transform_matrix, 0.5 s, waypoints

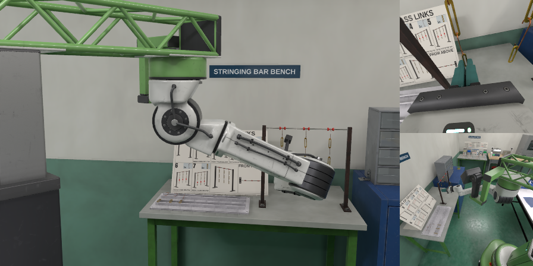R 991 138 989, 77 59 -25, 61 -80 0, 7. Base. Camera -325 -743 1337, 69 71 -14, 71 -70 0
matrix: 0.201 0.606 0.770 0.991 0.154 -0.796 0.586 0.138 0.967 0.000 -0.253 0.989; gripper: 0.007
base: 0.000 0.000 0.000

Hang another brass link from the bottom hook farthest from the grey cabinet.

matrix: 0.204 0.603 0.771 0.990 0.155 -0.798 0.583 0.139 0.967 0.000 -0.257 1.006; gripper: 0.000
